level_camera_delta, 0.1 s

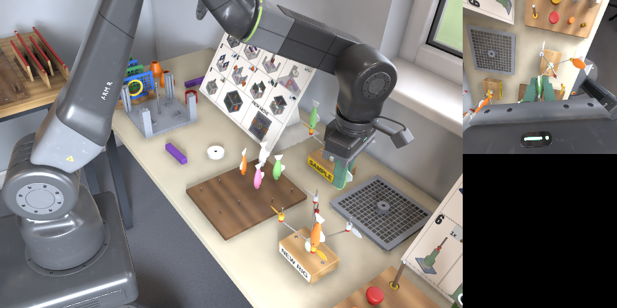R 217 552 599, 0 100 0, -65 0 -76, 13. Base. Camera 1548, 1 64 77, 100 -1 0

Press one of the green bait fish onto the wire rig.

R513502483500518500487 B500500500
